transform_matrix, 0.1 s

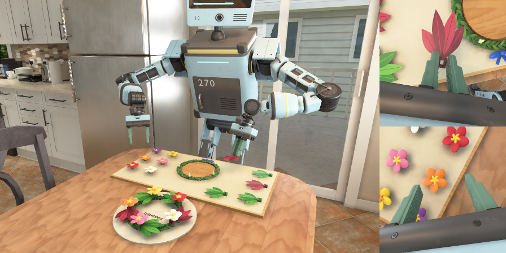R 487 -230 838, 38 30 -88, 62 -78 0, 66. L 386 208 819, 41 -17 -89, -39 -92 0, 13. Base. Camera 1418 502 1264, -85 -43 -29, -45 90 -1
right matrix: 0.686 0.623 0.375 0.487 0.546 -0.782 0.299 -0.230 0.480 0.000 -0.877 0.838; gripper: 0.066
left matrix: 0.820 -0.394 0.415 0.386 -0.353 -0.919 -0.174 0.208 0.450 -0.004 -0.893 0.819; gripper: 0.013
base: 0.000 0.000 0.000

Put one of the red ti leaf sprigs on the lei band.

right matrix: 0.687 0.623 0.375 0.487 0.546 -0.782 0.300 -0.230 0.480 -0.001 -0.877 0.837
left matrix: 0.873 -0.212 0.440 0.410 -0.190 -0.977 -0.092 0.159 0.450 -0.004 -0.893 0.822; gripper: 0.011
